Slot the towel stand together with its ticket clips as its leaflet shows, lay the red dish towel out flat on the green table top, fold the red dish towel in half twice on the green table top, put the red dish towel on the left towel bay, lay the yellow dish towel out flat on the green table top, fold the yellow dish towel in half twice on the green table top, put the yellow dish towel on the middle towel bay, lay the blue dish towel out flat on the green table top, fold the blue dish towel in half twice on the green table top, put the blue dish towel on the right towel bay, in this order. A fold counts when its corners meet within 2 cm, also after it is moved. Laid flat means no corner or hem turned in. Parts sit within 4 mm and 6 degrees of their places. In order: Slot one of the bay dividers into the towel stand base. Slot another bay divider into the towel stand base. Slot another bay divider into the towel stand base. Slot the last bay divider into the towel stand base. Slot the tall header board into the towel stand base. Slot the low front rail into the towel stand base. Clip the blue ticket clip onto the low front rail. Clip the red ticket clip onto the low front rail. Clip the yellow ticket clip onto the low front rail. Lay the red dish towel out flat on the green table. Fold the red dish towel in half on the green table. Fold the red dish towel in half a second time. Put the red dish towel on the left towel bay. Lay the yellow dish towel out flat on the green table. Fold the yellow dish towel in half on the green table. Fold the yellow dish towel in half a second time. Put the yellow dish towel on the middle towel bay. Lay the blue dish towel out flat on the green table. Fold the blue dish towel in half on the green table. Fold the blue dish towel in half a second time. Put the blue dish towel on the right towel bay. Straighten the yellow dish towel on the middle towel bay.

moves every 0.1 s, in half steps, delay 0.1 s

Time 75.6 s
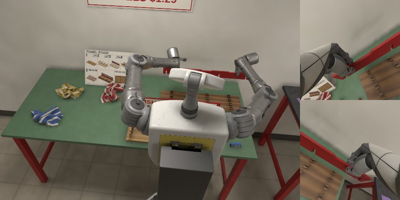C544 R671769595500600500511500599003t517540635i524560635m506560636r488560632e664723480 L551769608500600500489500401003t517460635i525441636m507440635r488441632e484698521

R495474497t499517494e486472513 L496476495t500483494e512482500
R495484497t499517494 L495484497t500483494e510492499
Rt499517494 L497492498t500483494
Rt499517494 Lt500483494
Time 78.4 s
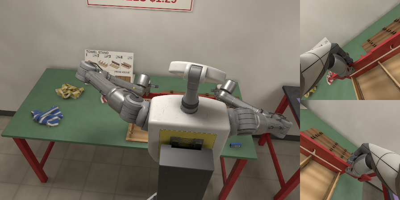C544 R620781535500600501511499599004t517540635i525560635m507560635r488559632e677743444 L501781548500600501489501401003t517460635i525441636m507440635r489440632e422694496

R468534424t497517494 L470532423t499483494
R469534422t497517494e496528459 L470534423t499483494
R469534422t497517494e494526458 L470534423t499483494
R469536422t497517494e491528456 L470536423t499483494
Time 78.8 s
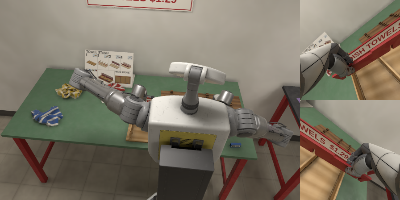C544 R614788519500600501511499599004t517540635i525560635m507560636r488559632e676749434 L495789532500600501489501401003t517460635i525441636m507440635r489441632e414700488

R469536422t497517494 L470536423t499483494
R469536422t497517494 L473534422t499483494e477520468
R469536425t497517494 L472534424t499483494
R473536430t497517494 L476534429t499483494
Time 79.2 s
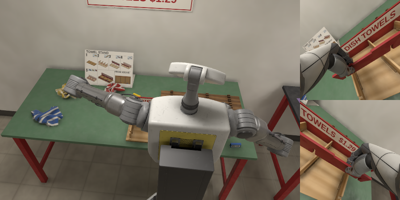C544 R608796502500600501511499599004t517540635i525560635m507560636r488559632e675756423 L489796515500600501489501401003t517460635i525441636m507440635r489441632e408706480

R478534434t497517494 L480534434t499483494
R483534444t497517494 L486534444t499483494
R490534457t497517494e494508467 L493532457t499483494
R494532471t497517494 L498530471t499483494
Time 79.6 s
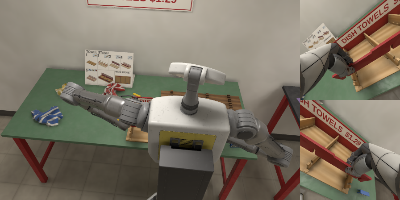C544 R604803489500600500511500599004t517540635i525559635m507560636r488559632e672761412 L485804502500600501489501401003t517460635i525441636m507440635r489441632e404712472

R497528485t497517494 L502526485t499483494e505516503
R500522493t497517494 L501520494t499483494
R499514497t497517494 L502512497t499483494
R498508499t497517494 L503506499t499483494
